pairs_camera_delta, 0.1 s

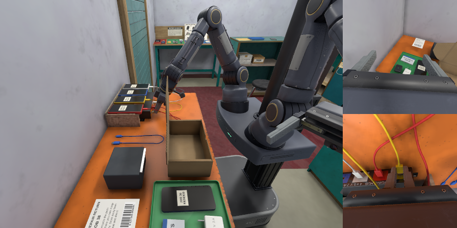R -82 -22 853, -42 76 50, 0 55 -84, 15. L 225 74 265, -86 49 -13, -38 -46 80, 110. Base. Camera 487, -1 -83 -55

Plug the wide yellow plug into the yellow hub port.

R: position x=-5 y=-1 z=+1 grip=-15 | L: position x=+0 y=+0 z=+0
